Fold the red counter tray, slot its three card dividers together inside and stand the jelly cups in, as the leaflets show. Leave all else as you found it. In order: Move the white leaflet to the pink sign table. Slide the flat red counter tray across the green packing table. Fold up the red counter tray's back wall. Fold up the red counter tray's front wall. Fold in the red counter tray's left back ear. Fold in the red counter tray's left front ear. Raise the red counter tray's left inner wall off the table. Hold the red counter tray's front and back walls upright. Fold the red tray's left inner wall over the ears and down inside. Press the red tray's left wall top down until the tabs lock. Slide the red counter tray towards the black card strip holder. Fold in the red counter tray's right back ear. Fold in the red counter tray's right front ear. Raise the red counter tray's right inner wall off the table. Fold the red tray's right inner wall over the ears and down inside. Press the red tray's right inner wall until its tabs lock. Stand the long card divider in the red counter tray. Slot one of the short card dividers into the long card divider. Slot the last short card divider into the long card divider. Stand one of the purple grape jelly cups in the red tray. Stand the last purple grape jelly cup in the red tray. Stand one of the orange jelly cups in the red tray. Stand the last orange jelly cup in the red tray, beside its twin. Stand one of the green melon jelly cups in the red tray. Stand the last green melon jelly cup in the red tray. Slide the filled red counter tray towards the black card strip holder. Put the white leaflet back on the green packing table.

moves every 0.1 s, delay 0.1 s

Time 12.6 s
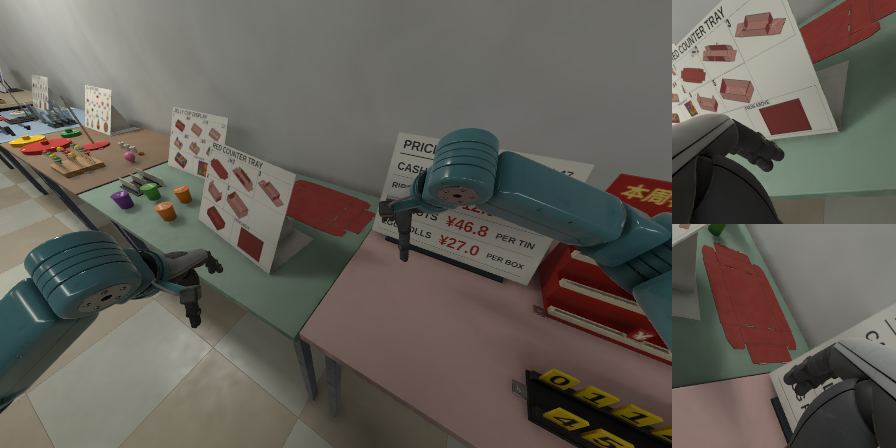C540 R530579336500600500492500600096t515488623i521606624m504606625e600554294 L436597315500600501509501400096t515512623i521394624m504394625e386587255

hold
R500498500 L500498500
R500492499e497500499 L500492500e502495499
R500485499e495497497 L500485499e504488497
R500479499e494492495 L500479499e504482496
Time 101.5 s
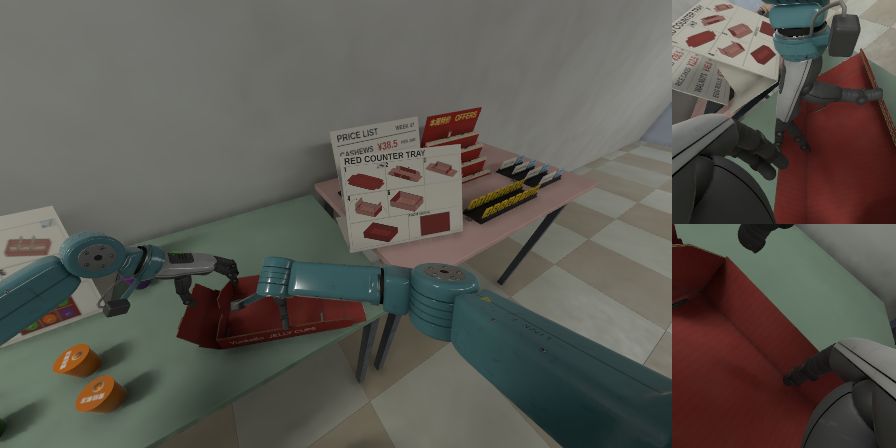C540 R464638334502599489478512597096t511464608i521604625m503652604e540578298 L428614327504600504421506439080t515501624i521406626m504406625e373572249

hold
hold
hold
hold
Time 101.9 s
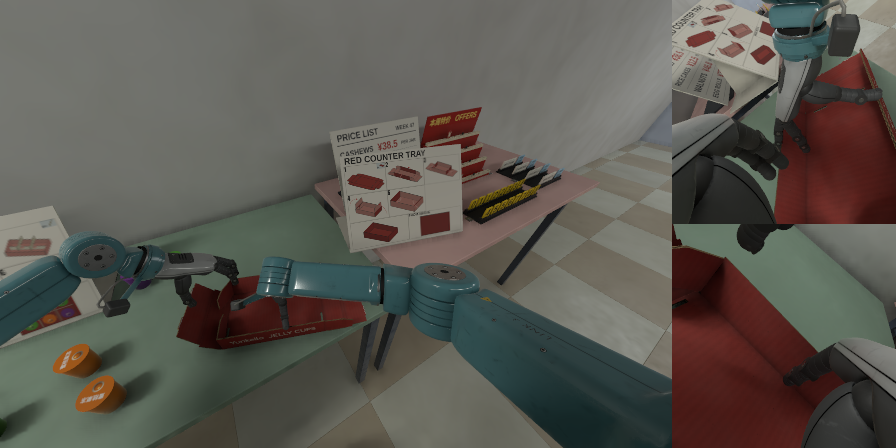C540 R464638334502599489478512597096t510464608i521604625m503651605e540578298 L428614327504600504421506439080t515501624i521406626m504406625e373572250

hold
hold
R504514500504499500500
hold
R505513500505500501500
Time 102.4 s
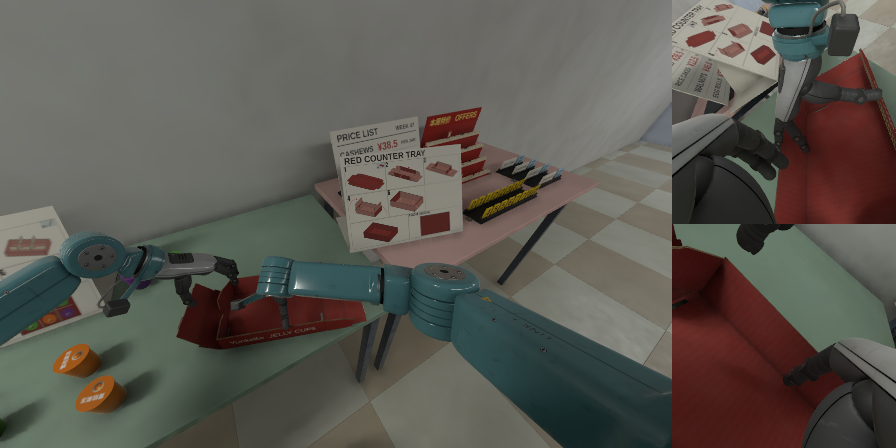C540 R464638334502599489478511597096t510465608i521604625m503651605e540578298 L428614327504600504421506439080t515501624i521406626m504406625e373572249

hold
R504513500506499501500
R504513501
R504513501506499500500
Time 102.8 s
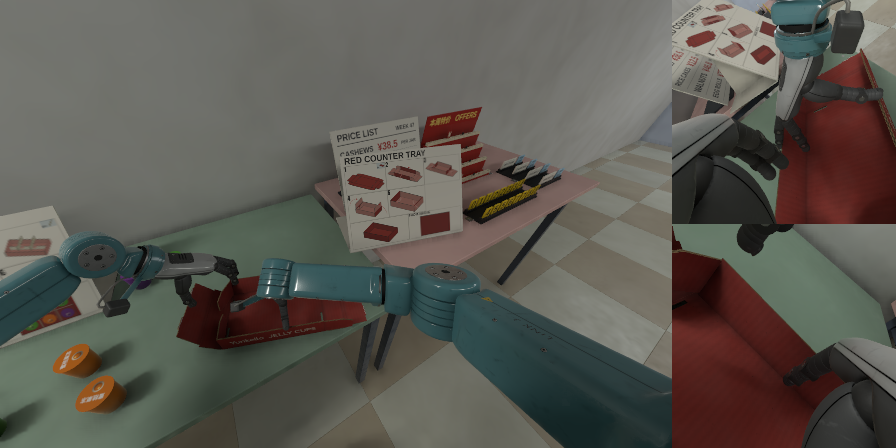C540 R464637333502600491478509597096t510465608i521604625m503649607e540578298 L428614327504600504421506439080t515501624i521406626m504406625e373572249

R504513501m501494505
R504513501506499501500m501493506
R504513502
Rm502494505
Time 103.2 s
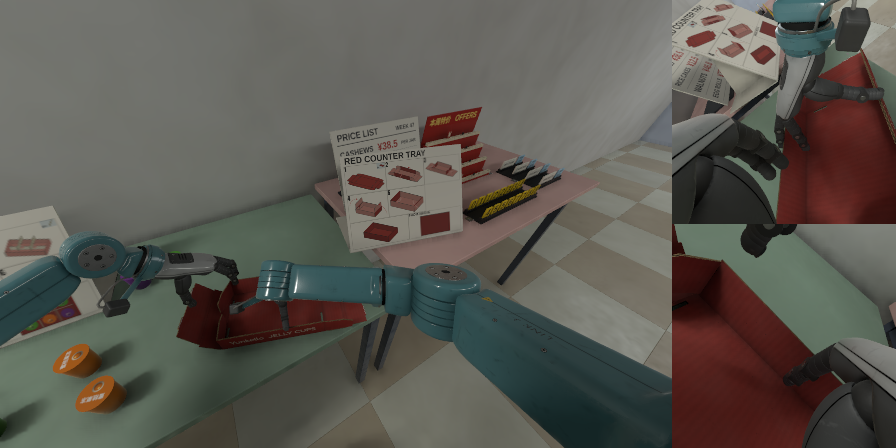C540 R464637333502600492478508597096t510465609i521604625m503646610e541579298 L428614327504600504421506439080t515501624i521406626m504406625e373572250

Rm502494505
R504514502
hold
hold
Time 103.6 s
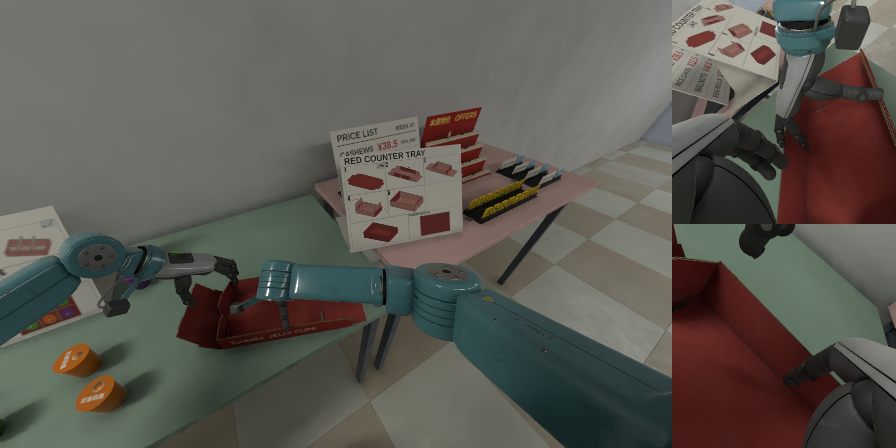C540 R464637333502600492477508597096t511466610i521604625m504644611e541578298 L428614327504600504421506439080t515501624i521406626m504406625e373572250

hold
hold
Rm501493505
hold
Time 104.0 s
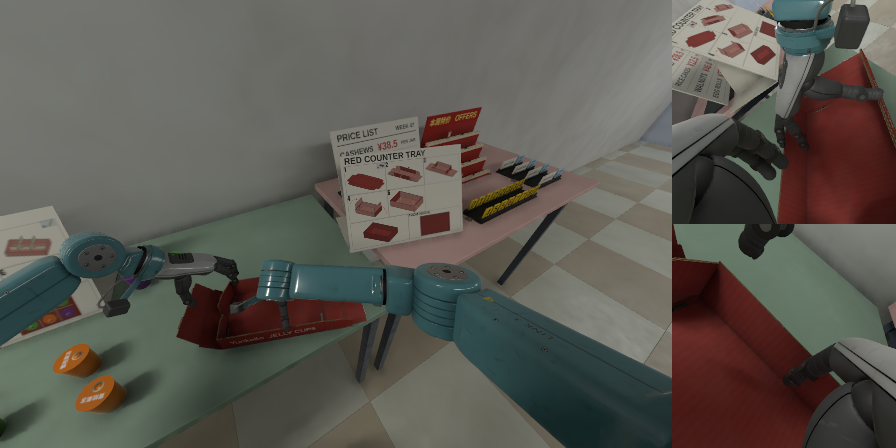C540 R464637333502600492477509597096t511467610i521604625m504644611e541578298 L428614327504600504421506439080t515501624i521406626m504406625e373572250

hold
hold
hold
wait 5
R504514501506500501500
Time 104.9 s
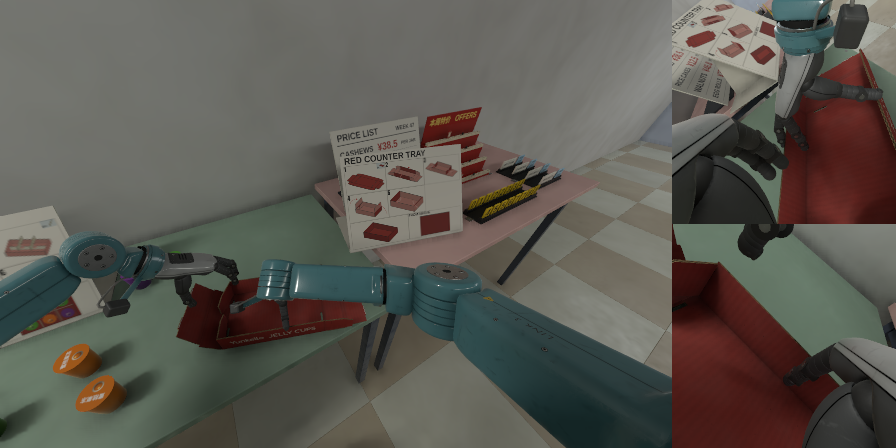C540 R464637333502600492477509597096t511467611i521604625m504641613e541578298 L428614327504600504421506439080t515501624i521406626m504406625e373572250

R504514501507500501500
R504513501
hold
hold
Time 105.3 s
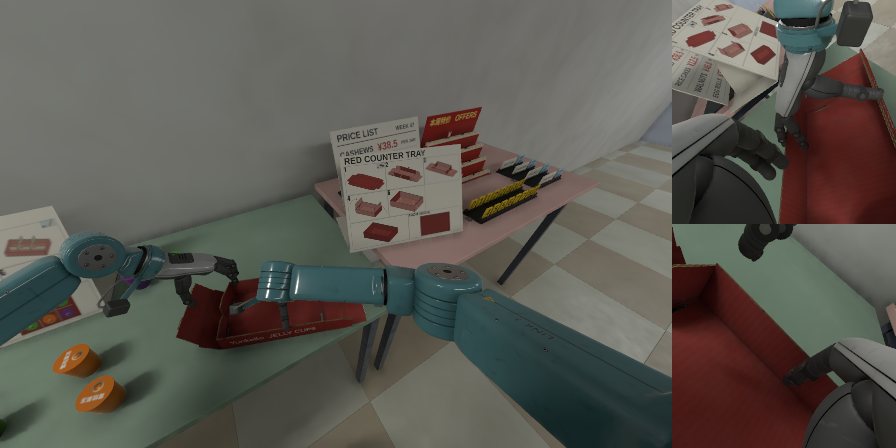C540 R464636333501600493478507597096t510467611i521604625m504640614e541579298 L428614327504600504421506439080t515501624i521406626m504406625e373572249

R504514501m501495503 L483501499500507500500t500497500i500502500m500503500
R504514500 L466501496500514499500t500492500i500508500m500509500
R504514500m501495503 L457501494500517498500t500488500i500511500m500512500
R505514500m501495503 L456501492500518498500t500489500i500511500m500512500
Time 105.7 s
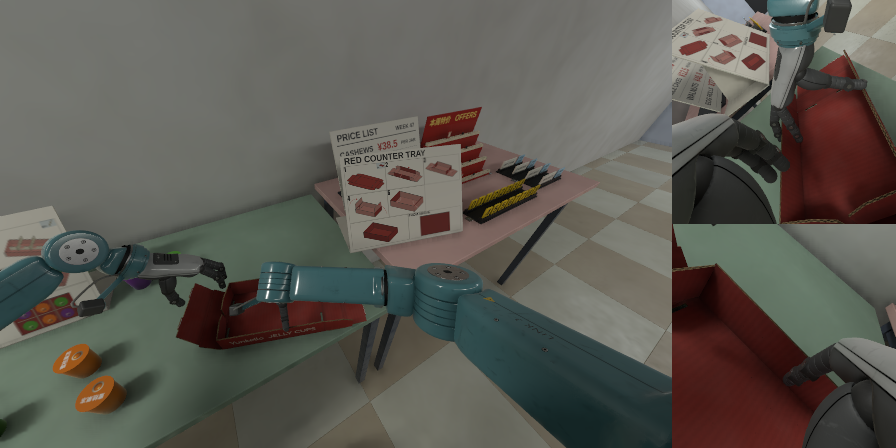C540 R464636332501600493478507597096t510467611i521604625m504638615e541579298 L417614325506600503412507452064t515493624i521413626m504414625e372570247

Rm501495503 L456501492500518499500t500489500i500511500m500512500
R504515501 L457502492501518499500t500490500i500512500m500512500
R504515502506499500500 L462506493501516499500t500491500i500512500m500511500
L469513494500514499500t500491500i500506500m500505500
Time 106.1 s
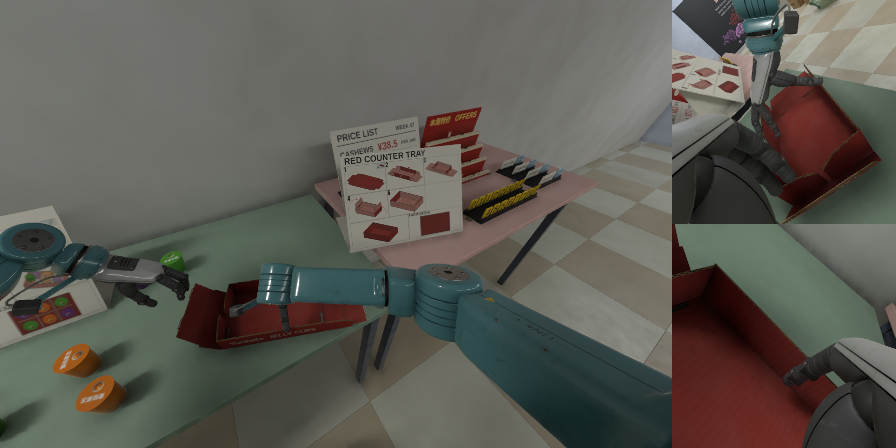C540 R464636332501600493478507597096t510467611i521604625m504636615e541579298 L399615321509600503403509476037t515481625i521428626m504429625e371569248

L482529498500509498500t500497500i500504500m500503500
L496542501501504496500t500496500
L511539503501500493500t500498499i500504499m500502499
L521527505501499490500t501491498i500507498m500504499
